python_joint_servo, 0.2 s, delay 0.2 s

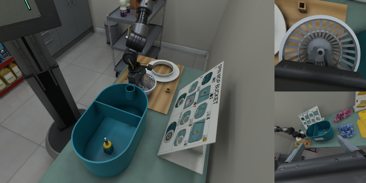R joints 73 65 -43 144 -62 0 -44, 442 -198 460, 47 69 -55, 66 -69 -30, 110. L joints 76 56 -123 109 -41 -38 -24, 442 415 47, 30 13 -95, 39 -92 0, 25. Torso joints 916. Base. Camera 931 16 705, -54 41 -74, 60 80 0
right.servo_j([1.280, 1.141, -0.745, 2.509, -1.085, -0.001, -0.764])
right.gripper.move(0.110)
left.servo_j([1.334, 0.979, -2.150, 1.900, -0.718, -0.662, -0.416])
left.gripper.move(0.025)
torso.move(0.916)
base.move(0.000, 0.000, 0.000)

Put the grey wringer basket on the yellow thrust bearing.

left.servo_j([1.419, 1.016, -2.126, 1.988, -0.848, -0.648, -0.338])
left.gripper.move(0.000)
